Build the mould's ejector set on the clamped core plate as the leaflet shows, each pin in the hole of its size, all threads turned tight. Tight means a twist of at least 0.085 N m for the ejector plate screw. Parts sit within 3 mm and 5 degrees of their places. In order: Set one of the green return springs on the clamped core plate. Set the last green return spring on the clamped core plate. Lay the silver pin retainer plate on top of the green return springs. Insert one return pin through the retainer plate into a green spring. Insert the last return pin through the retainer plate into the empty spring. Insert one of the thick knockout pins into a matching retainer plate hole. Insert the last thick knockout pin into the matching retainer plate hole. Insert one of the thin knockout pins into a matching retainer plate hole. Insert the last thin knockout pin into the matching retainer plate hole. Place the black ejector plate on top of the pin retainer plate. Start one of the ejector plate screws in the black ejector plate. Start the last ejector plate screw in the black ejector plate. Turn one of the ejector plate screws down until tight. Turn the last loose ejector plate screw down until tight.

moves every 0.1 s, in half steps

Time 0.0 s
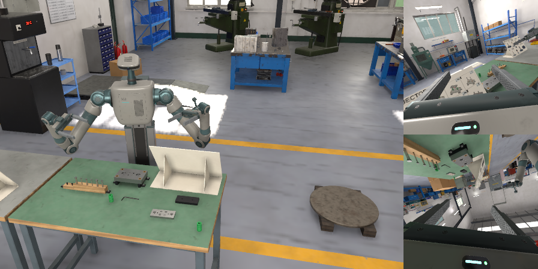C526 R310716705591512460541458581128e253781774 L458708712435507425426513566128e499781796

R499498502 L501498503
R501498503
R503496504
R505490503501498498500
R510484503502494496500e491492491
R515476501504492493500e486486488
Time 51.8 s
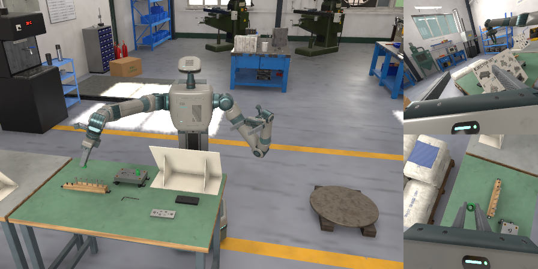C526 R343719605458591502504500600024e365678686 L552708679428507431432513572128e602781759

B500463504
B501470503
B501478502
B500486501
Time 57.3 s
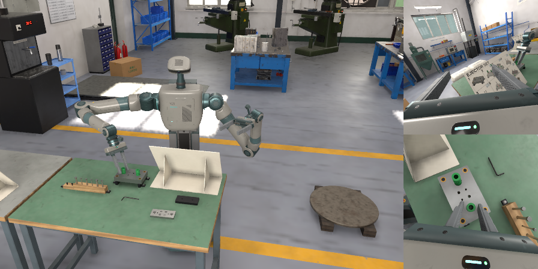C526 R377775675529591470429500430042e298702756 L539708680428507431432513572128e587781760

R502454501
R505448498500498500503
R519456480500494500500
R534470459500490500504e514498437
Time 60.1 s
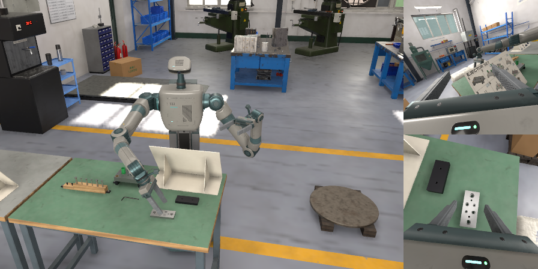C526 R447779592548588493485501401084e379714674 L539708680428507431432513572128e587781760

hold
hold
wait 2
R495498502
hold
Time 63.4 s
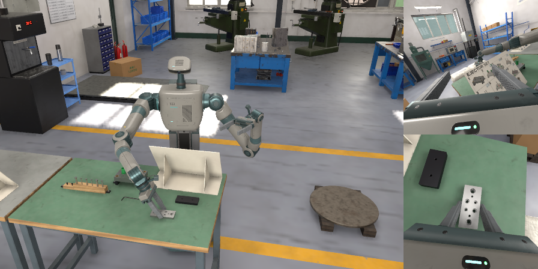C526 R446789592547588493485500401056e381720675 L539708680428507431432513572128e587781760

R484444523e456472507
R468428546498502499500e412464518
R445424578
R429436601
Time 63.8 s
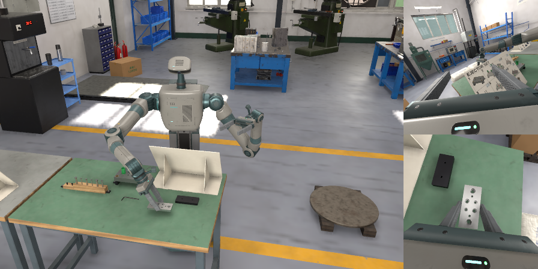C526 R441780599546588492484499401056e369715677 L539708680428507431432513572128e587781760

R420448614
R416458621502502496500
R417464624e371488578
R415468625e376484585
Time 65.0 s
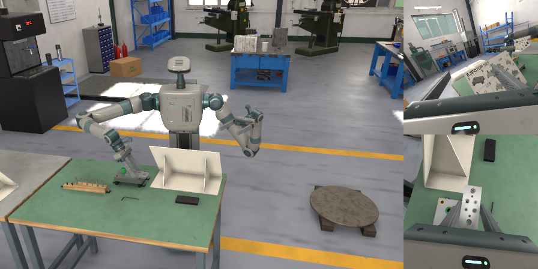C526 R401766654546588491481500402056e312707722 L539708680428507431432513572128e587781760

R421478617e436470627
R431486606
R450496578
R468506549500500500500
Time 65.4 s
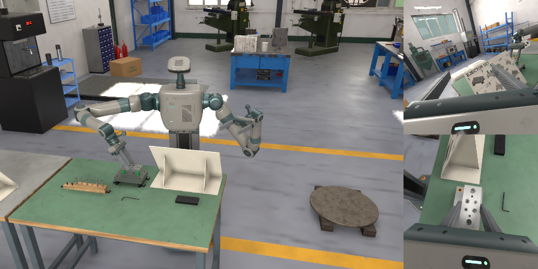C526 R389764671546588491480500402056e302703741 L538708680428507431432513572128e587781760

R485508526
hold
hold
hold
hold
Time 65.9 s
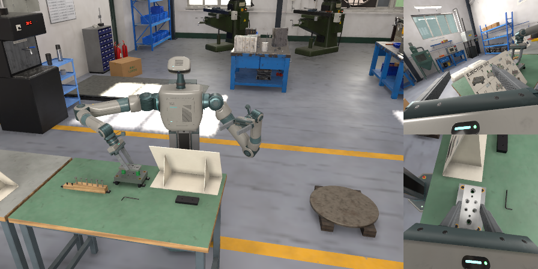C526 R387766674546588491480500402056e301703745 L538708680428507431432513572128e587781760

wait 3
R504494502
hold
hold
R502494501
hold
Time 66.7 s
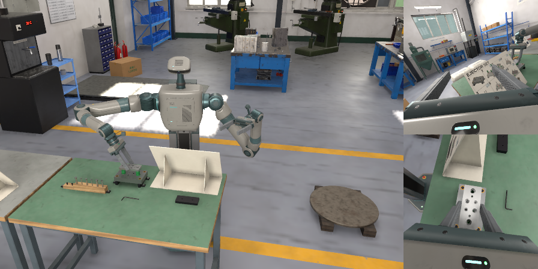C526 R388766674546588491480500402056e301703744 L538708680428507431432513572128e587781760

hold
R499498502499502497500
R499500502
R499502502
R499502502
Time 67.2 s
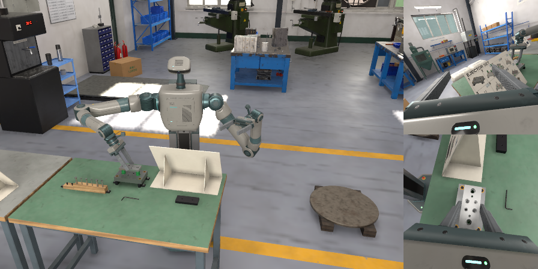C526 R388766674547588490480500402056e301703745 L538708680428507431432513572128e587781760

hold
R502504501500500500517
hold
hold
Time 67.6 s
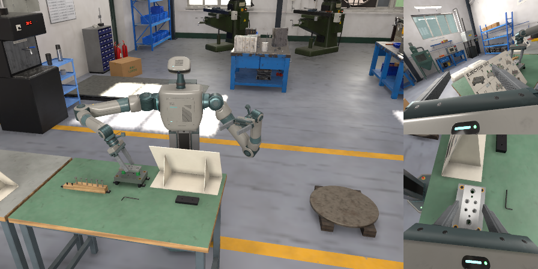C526 R388767673547588490479500402073e301703745 L539708680428507431432513572128e587781760

hold
hold
R501500503
hold
hold
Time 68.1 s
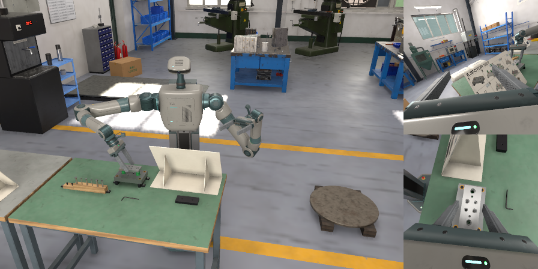C526 R388767674547588490479500402073e301703745 L539708680428507431432513572128e587781760

R501486503
R499474502
R491466500500506500500
R479468496500516500500
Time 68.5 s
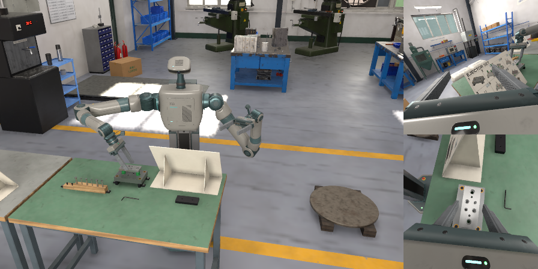C526 R387764673547588490478500402073e301703745 L539708680428507431432513572128e587781760

R461476489500530500500
R440484481502544501500
R417494474502562501500
R397500468501576503495
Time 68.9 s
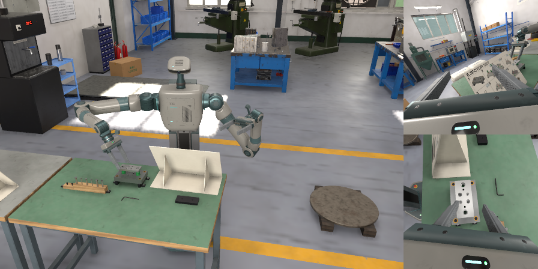C526 R377762670542588479453501412073e299701752 L539708680428507431432513572128e587781760

R381504465501588503500
R370506464501594503493
R362506462501598503500
R360508463502600501493
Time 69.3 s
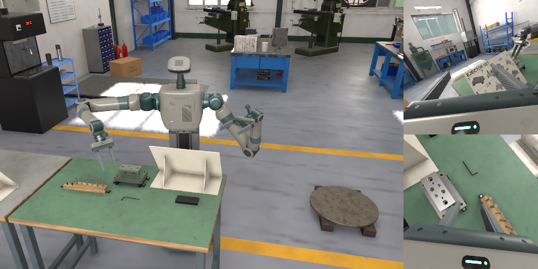C526 R356763663525589462415501447055e297699762 L538708680428507431432513572128e587781760

R359508465502602501500
R358506466502602501494
R359506469502602501500
R361506470502600501494
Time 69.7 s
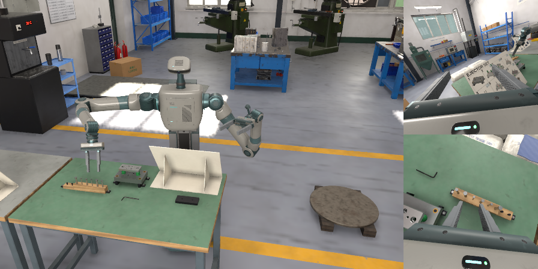C526 R336765658504590456400501494049e297698764 L538708680428507431432513572128e587781760

R370506474502594501500
R381506478502586501493e505506460
R401504483501572503500e506504462
R421502487501560503491e506502462
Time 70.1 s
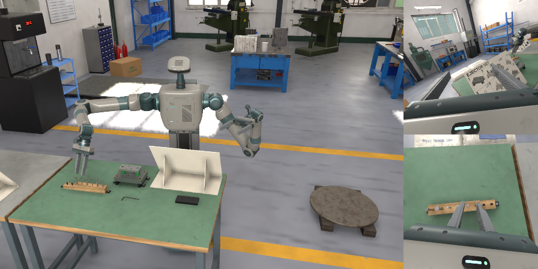C526 R314766653481590461411501546027e297699760 L538708680428507431432513572128e587781760

R444500492501544503500
R462500494502530501500
hold
hold
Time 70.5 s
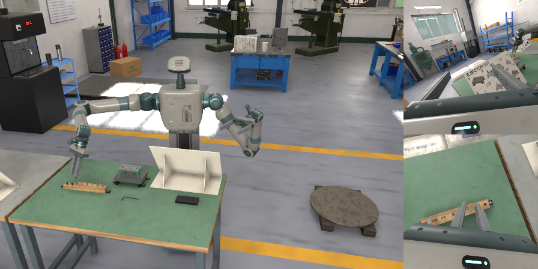C526 R308767652475591466420500560027e298700756 L538708680428507431432513572128e587781760

hold
hold
hold
R501508503499500502497
R502518505
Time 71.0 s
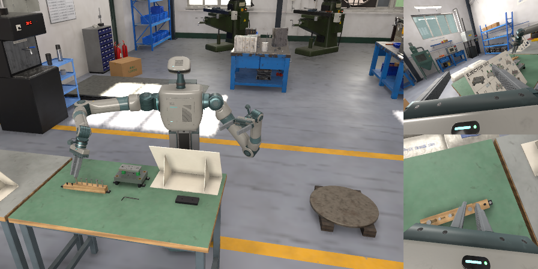C526 R308767652474590466420500560024e298700755 L538708680428507431432513572128e587781760

R502524505
R503522504
R501516503
R502512501
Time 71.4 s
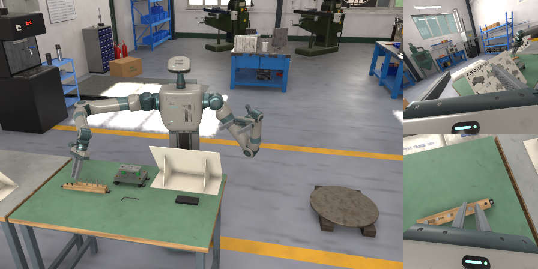C526 R308771653474590466420500561024e298701755 L538708680428507431432513572128e587781760

hold
hold
R501498503
R501498503500500500475
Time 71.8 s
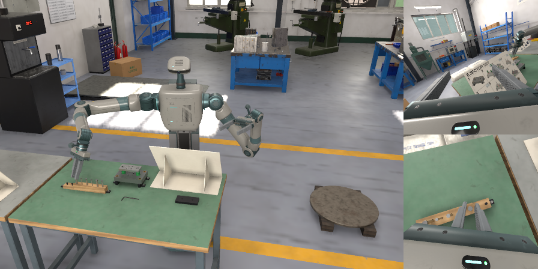C526 R308772653474590466420500561024e298701755 L538708680428507431432513572128e587781760

hold
hold
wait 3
R502484501
R502466501
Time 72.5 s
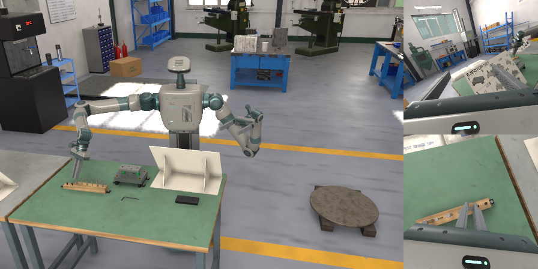C526 R308772653474590466420500561013e298701755 L538708680428507431432513572128e587781760

R502442501
R503424504500498500500
R513402505500494500500
R528390507500486500500
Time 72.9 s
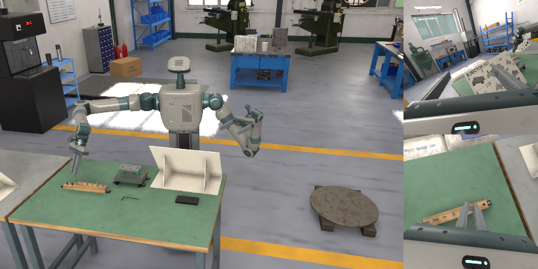C526 R308761653474590466420500560013e298699756 L538708680428507431432513572128e587781760

R555396510500474500500
R583414513500460500500
R613442517500444500500
R635468521500432500500
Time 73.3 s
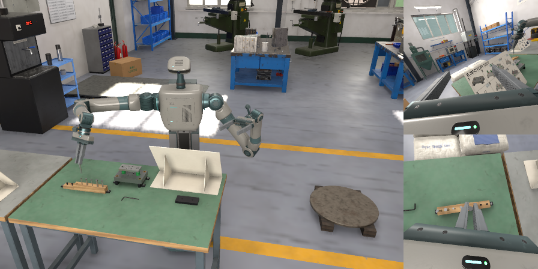C526 R320747654481590461410500543013e298697757 L538708680428507431432513572128e587781760

R649484524500424500500
R656492527500420500500
R658494528501420498500
R660494529501418498500e504496475
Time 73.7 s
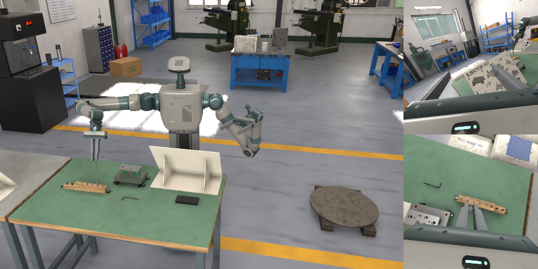C526 R340745658496590457400499507013e298697757 L538708680428507431432513572128e587781760

R662496530501418498500e507496463 Le498500499
R661496532501418498500
R660496534501420498500
R658496533501420498500
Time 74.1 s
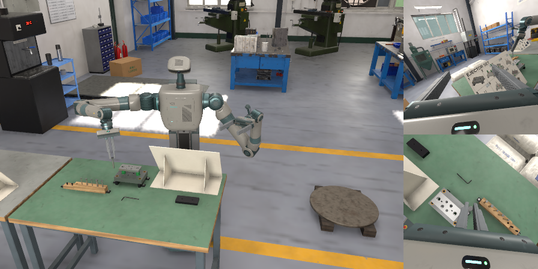C526 R369744663518590461409499458013e299696750 L538708680428507431432513572128e587781760

R654496533499422497500
R642498534498426499500
R622502530498438499500e526502426
R597506525500450500500e527504433
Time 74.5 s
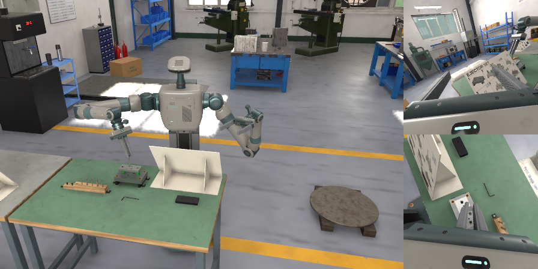C526 R392744668532590471434499425013e303698737 L539708680428507431432513572128e587781760

R567514518501466498500
R539518511501480498500
R519516507
R506508505500496500500
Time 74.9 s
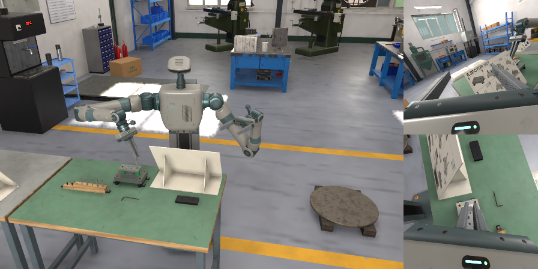C526 R401747670536590477446500416013e306699732 L539708680428507431432513572128e587781760

R503502504
hold
hold
R500502500
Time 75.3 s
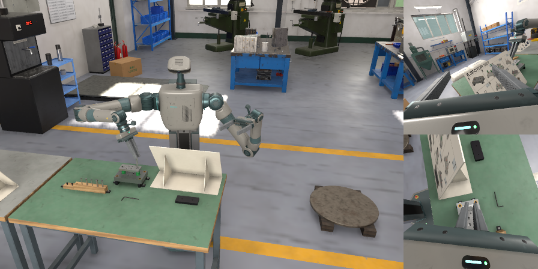C526 R401747670536590477447500415013e306699731 L539708680428507431432513572128e587781760

R498506499497500501500
R500512500
R499520502
R499528502
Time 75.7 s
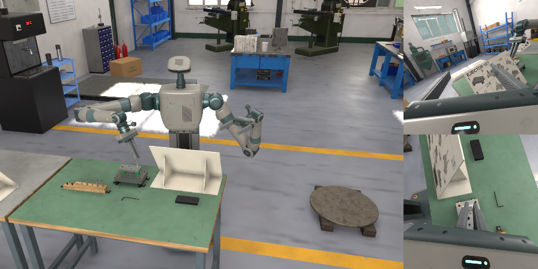C526 R401749670536590476447499415013e306700731 L539708680428507431432513572128e587781760

R499538502
R501546503
R501552503
R501550503
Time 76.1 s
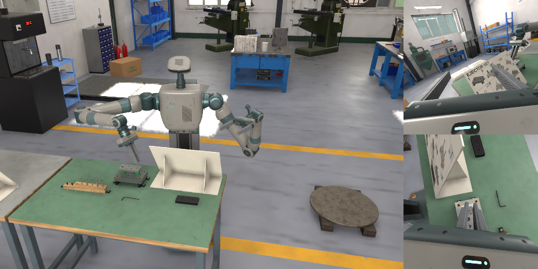C526 R401756670536590476447499415013e306703732 L539708680428507431432513572128e587781760

R500546504
R501534503
R501526503
R501516503
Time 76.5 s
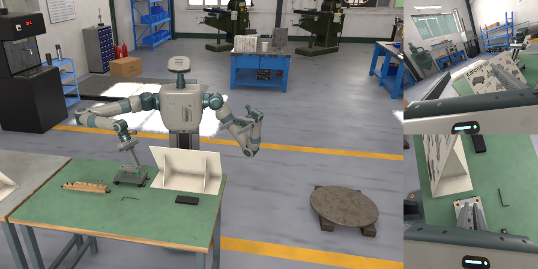C526 R401763670536590476447499415013e306705733 L539708680428507431432513572128e587781760

R501510503500500500512
hold
hold
R499500502
hold
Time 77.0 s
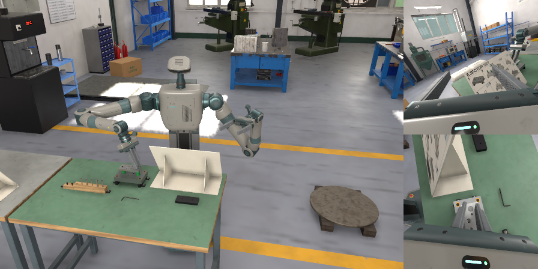C526 R401765670536590476447499415025e306706733 L539708680428507431432513572128e587781760

hold
hold
R499488502
R494480499500504500500
R481476493500514500500
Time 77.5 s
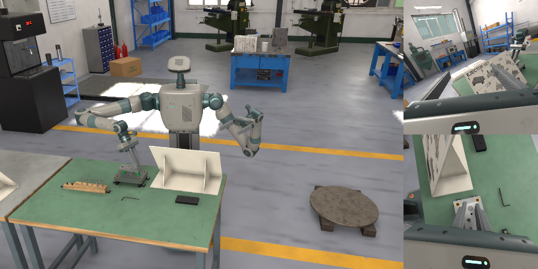C526 R401763670536590476446499416025e306705733 L539708680428507431432513572128e587781760

R467480486500524500500
R445488477500540500500
R424496468500552500500
R404502460503568499500
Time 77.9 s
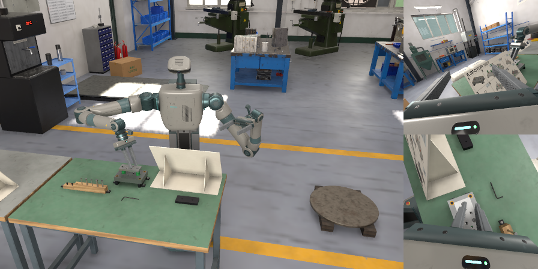C526 R393761666531590470432499427025e304704737 L539708680428507431432513572128e587781760

R387508452503578499500e484490537
R374510448500588500500
R366512446500594500503
R363512447500596500500
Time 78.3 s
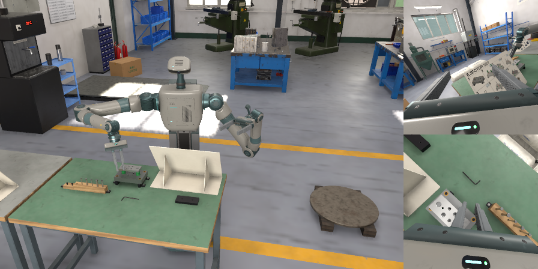C526 R377763659517590461409500459025e302703742 L539708680428507431432513572128e587781760

R364512449502594501500
R373510454502588501500
R386510460502578501500
R406508468500566500500
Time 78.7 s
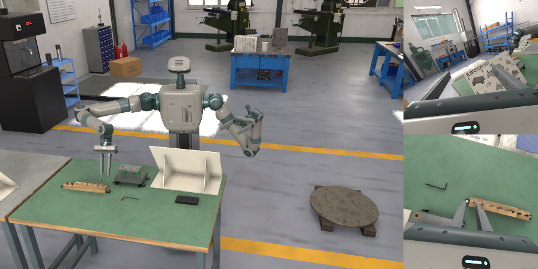C526 R353765650494591459401501515028e302704742 L539708680428507431432513572128e587781760

R425506476499554502500
R448504483499538502500
R465502489499526502500e505496485
R480500495e502494492
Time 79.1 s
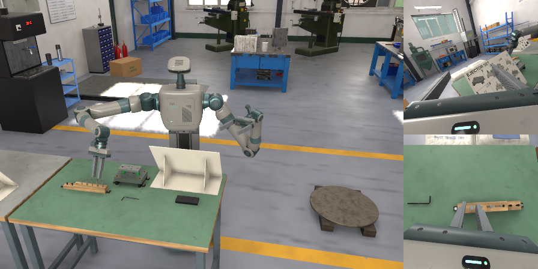C526 R343767646484591462408501539028e303705740 L538708680428507431432513572128e587781760

Re501496494 Le497500501
hold
hold
hold
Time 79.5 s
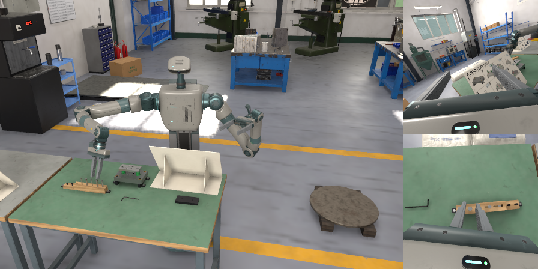C526 R342767645483591462409500542028e303704739 L538708680428507431432513572128e587781760

hold
R501508503500500500497
R501518503
R501526503
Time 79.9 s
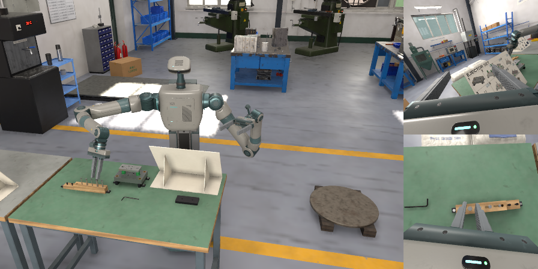C526 R342768645483591462409500542025e303704739 L539708680428507431432513572128e587781760

R501524503
R502518501
R501512503
hold
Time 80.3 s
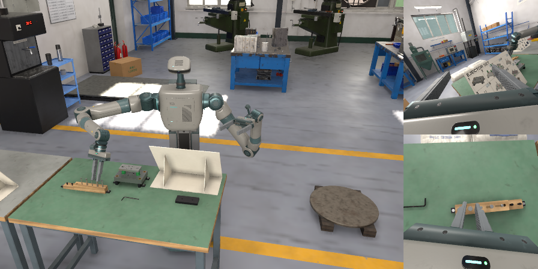C526 R342771645483591462409500542025e303706739 L538708680428507431432513572128e587781760

hold
hold
R502498501500500500474
hold
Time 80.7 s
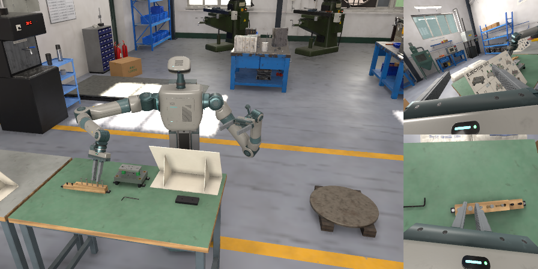C526 R342772646483591462409500542014e303706739 L539708680428507431432513572128e587781760

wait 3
R501498503
hold
hold
R501484503
R501468503
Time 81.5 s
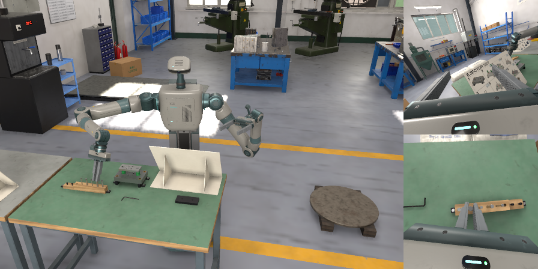C526 R342772646483591462409500542013e303706739 L538708680428507431432513572128e587781760

R501446503
R504430504500498500500
R513416509500490500500
R524412519500478500500
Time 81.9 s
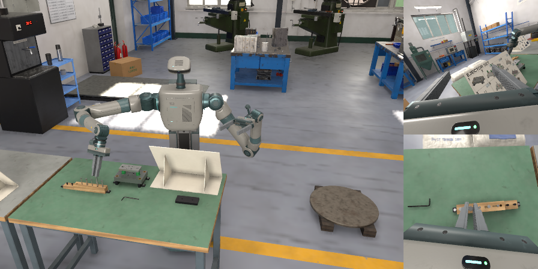C526 R342762646484591462409500540013e303703740 L538708680428507431432513572128e587781760

R542422532500460500500
R561438549500442500500
R580454563500424500500
R593464574500410500500
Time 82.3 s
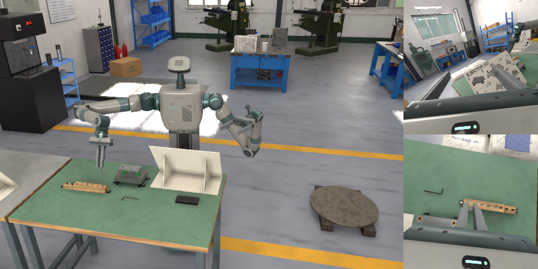C526 R351751652495591459401500513013e301700745 L539708680428507431432513572128e587781760

R601468580500404500500
R602470583500402500500
R594474579500408500500
R585478572500416500500
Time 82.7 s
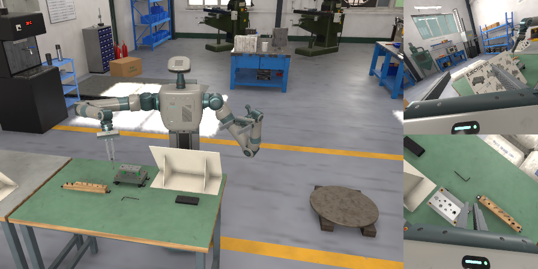C526 R366746665516591462408499461013e299698752 L538708680428507431432513572128e587781760

R570488562501432498500e498492508
R556496549501446498500e498494504
R538506535501464498500e500496500
R522514522500478500500
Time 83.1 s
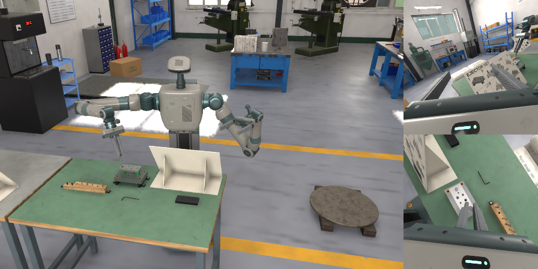C526 R376746674528591469426500433013e298697754 L539708680428507431432513572128e587781760

hold
R504506504
R503502504500498500500
hold
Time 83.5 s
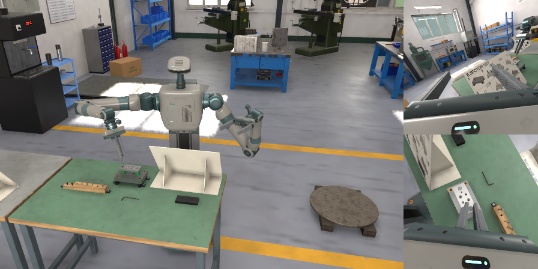C526 R377747675529591470429500430013e298697754 L538708680428507431432513572128e587781760

R501498503
hold
R500498500
R500502500
R500508500
R501516503
